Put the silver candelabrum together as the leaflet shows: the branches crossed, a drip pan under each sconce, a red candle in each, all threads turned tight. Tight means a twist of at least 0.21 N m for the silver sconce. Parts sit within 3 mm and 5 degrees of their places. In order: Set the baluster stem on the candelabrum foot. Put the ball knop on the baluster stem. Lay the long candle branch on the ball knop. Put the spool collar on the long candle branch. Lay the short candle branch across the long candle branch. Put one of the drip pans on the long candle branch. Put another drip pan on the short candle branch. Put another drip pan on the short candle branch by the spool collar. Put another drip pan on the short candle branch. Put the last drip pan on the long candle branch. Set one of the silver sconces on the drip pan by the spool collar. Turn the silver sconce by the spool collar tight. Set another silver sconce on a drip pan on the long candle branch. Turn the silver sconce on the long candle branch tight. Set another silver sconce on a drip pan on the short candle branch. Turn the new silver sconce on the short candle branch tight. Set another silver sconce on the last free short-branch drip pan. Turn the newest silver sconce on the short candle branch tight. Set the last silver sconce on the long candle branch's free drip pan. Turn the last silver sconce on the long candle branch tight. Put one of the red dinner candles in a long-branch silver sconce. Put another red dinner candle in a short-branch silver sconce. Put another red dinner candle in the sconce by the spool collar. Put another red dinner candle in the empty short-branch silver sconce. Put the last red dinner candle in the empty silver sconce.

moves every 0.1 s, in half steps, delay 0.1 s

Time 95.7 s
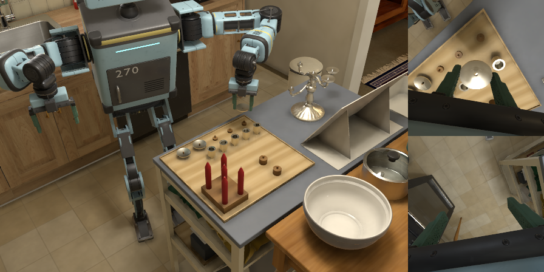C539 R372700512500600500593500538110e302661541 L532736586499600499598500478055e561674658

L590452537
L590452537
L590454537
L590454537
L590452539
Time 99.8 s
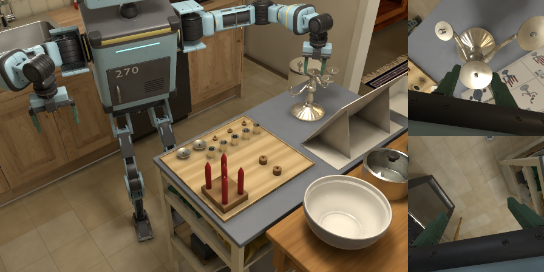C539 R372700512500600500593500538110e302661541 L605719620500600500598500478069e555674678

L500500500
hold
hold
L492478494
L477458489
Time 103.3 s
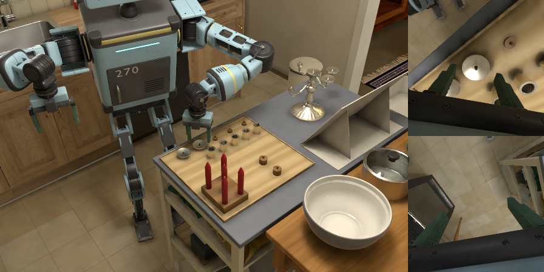C539 R372700512500600500593500538110e302661541 L485757561500600500598500478070e548689603

L500518500
L498534500
L498536502
L500528500
L500516500
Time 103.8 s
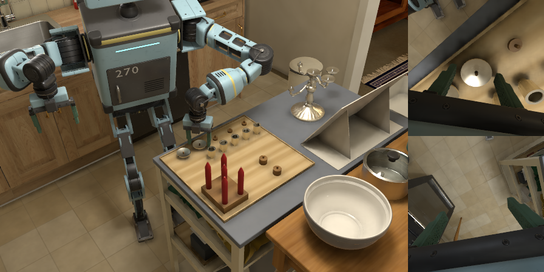C539 R372700512500600500593500538110e302661541 L485763561500600500598500478070e547692603

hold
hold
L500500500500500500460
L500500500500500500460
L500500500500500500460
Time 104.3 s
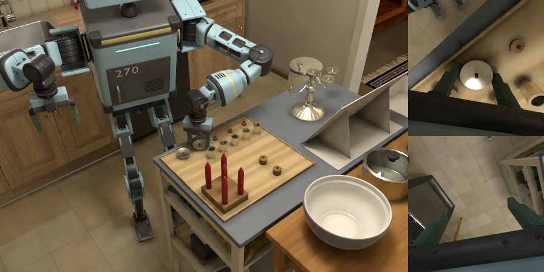C539 R372700512500600500593500538110e302661541 L484764561500600500598500478055e547693603

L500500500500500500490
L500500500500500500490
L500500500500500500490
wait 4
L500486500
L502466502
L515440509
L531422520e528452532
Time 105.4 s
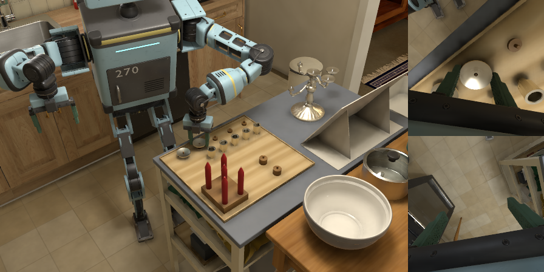C539 R372700512500600500593500538110e302661541 L485760562500600500598500478055e549689605

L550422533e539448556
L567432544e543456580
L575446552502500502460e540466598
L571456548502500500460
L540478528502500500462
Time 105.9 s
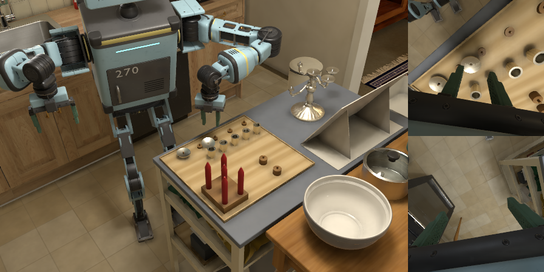C539 R372700512500600500593500538110e302661541 L501741572499600499598501478031e559678626

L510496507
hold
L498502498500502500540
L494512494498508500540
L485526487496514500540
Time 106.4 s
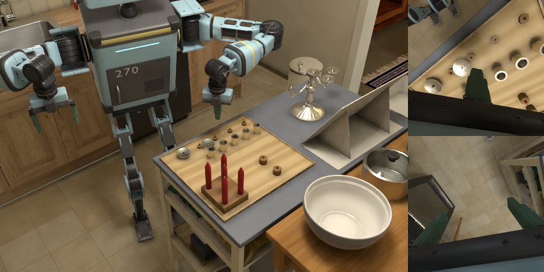C539 R372700512500600500593500538110e302661541 L504740574499600500597501477010e559679628

L477540479496520502540
L471544476496526502538
L468536472494526502500
L468526472494522500500
L475528479494522500500
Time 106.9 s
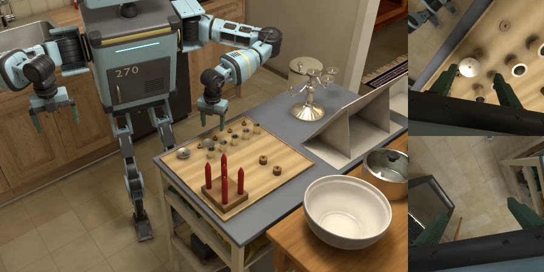C539 R372700512500600500593500538110e302661541 L498749569497600496591501459070e557683621

L483536487496522502500
L492536492496518502500
L496530496496514502500
L498516498
L500506500500502500500
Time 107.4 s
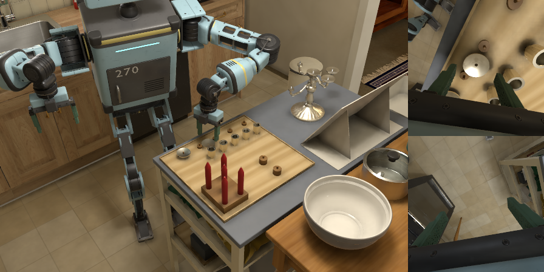C539 R372700512500600500593500538110e302661541 L493758565495600493582500443070e555688617

hold
hold
L500516498502498500500e498502492
L500534498502496498500e493510488
L500536498502498498500
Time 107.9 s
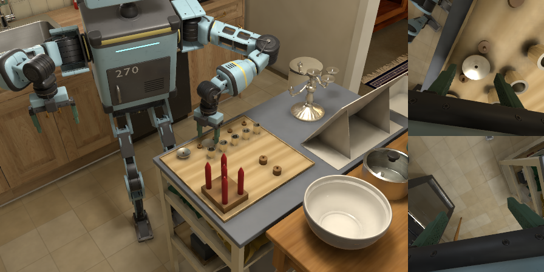C539 R372700512500600500593500538110e302661541 L493762565496600494583500444070e554689615

L500528498
L498518500
hold
hold
L500498500500500500460
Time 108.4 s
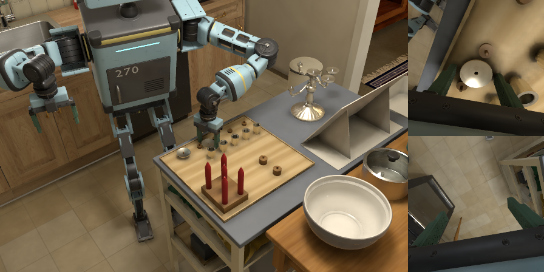C539 R372700512500600500593500538110e302661541 L493766565496600495583500444070e553691615

L500500500500500500460
L500500500500500500460
L500500500500500500460
L500500500500500500490
L500500500500500500490
L500500500500500500490
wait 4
L500484500
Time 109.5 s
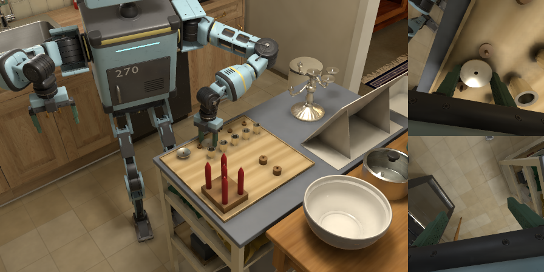C539 R372700512500600500593500538110e302661541 L493766565496600495583500444054e553691615

L502464502
L515438509500498500500
L531422520502496500500
L552420535502494500500
L567428546
